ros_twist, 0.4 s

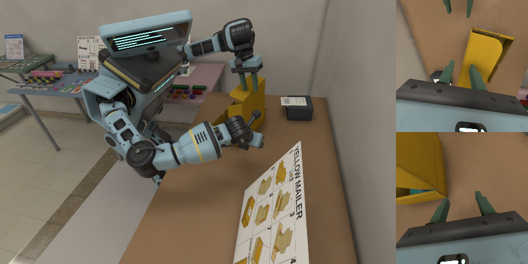R 632 -118 96, 9 64 -76, 99 -14 0, 60. L 580 17 258, 20 -3 -98, -97 17 -20, 36. Base. Camera 804 -809 720, -40 68 -62, 90 43 -12

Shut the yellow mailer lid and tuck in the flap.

right_twist: {linear: {x: 0.000, y: 0.000, z: 0.000}, angular: {x: 0.00, y: 0.00, z: 0.00}}
right_gripper: {position: 0.060}
left_twist: {linear: {x: -0.111, y: 0.021, z: -0.053}, angular: {x: -0.01, y: -0.02, z: 0.00}}
left_gripper: {position: 0.036}
cmd_vel: {linear: {x: 0.000, y: 0.000}, angular: {z: 0.000}}
